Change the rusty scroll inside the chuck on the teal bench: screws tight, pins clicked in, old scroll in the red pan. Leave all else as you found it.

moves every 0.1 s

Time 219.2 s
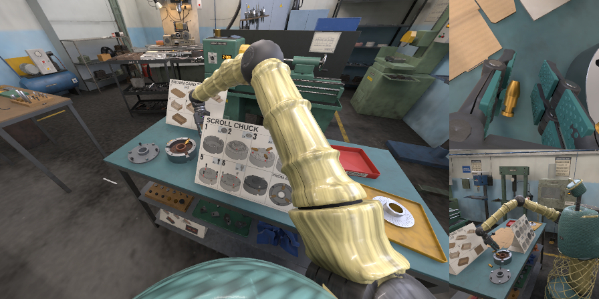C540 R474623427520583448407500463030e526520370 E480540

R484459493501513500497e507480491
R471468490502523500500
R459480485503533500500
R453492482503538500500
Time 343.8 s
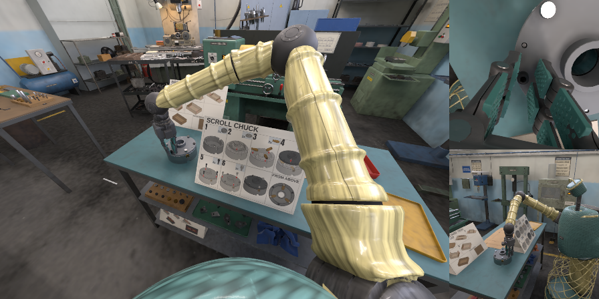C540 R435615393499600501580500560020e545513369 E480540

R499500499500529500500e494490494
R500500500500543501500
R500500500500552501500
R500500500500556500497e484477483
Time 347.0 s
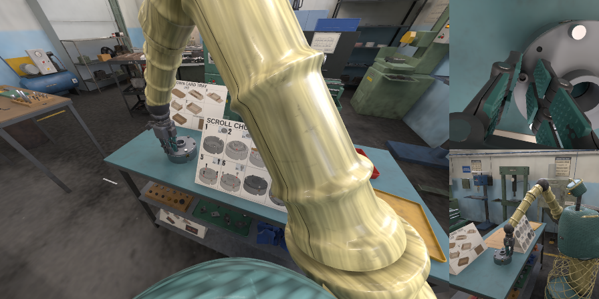C540 R435615393499600501534499594019e494479322 E480540

R500500499501451500500e531503526
R499500499501443500500
R500500500500441499500e536508532
R500500500500441499500
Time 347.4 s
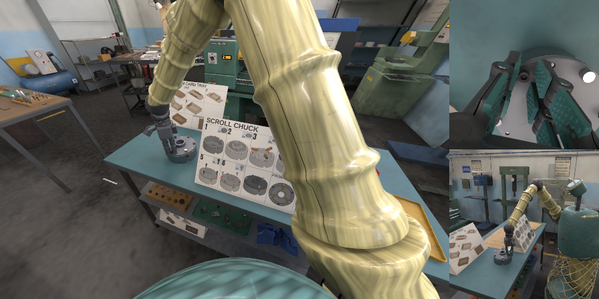C540 R434615392499600501457499590019e508481334 E480540

R499500500501440500500e535513532
R499500499501441500500
R500500499500441500500e533519530
R500500499500441499500
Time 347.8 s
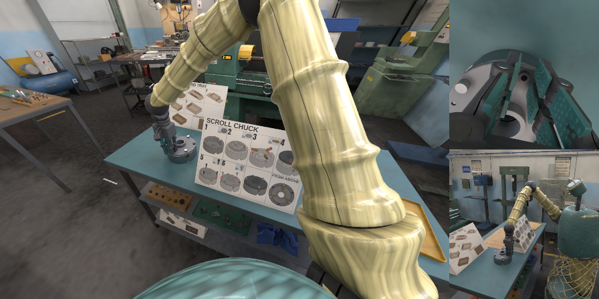C540 R434615392499600501403499523019e522487347 E480540

R500500500501441499500e529523528
R499500500501441500500
R500500500500441500500
R500500500500442500500e522525522
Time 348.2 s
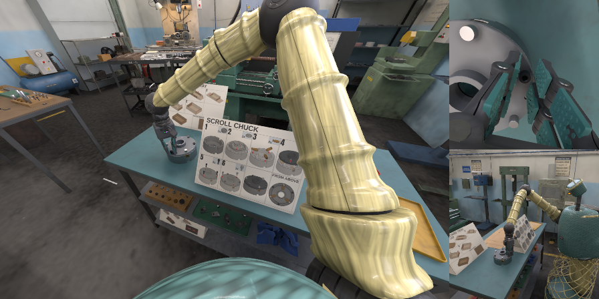C540 R434615393499600501420500439019e533497358 E480540

R499500499501443500500
R499500500501443500500e518525519
R500500500501444499500
R500501500501445499500e514524516
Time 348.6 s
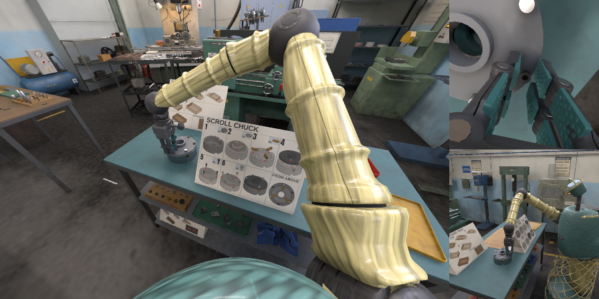C540 R434614393499600501493501400019e541507366 E480540

R499500499501445500500
R500500499501445500500e512522513
R500500499501447499500
R500500500501447499500e509521511
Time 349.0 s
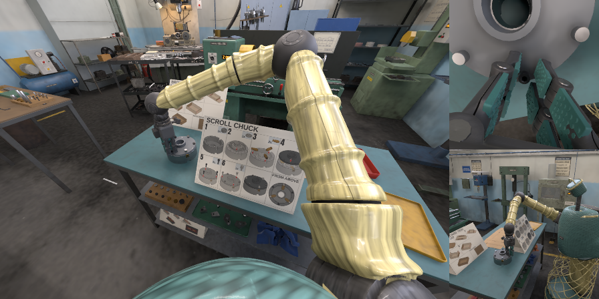C540 R434615392499600501561502421019e546516371 E480540

R499500500500447500500
R500501500500446500500e508519509
R500500500501447499500e506518508
R499500499501446499500
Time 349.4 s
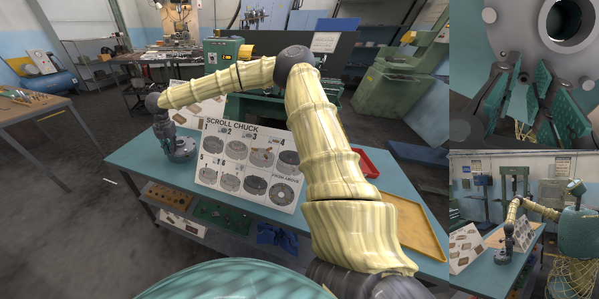C540 R434615393499600501600501498019e550524375 E480540

R500500499501450499500e505515506
R500500500501457500500
R500500500500469500500
R499500500500485500500
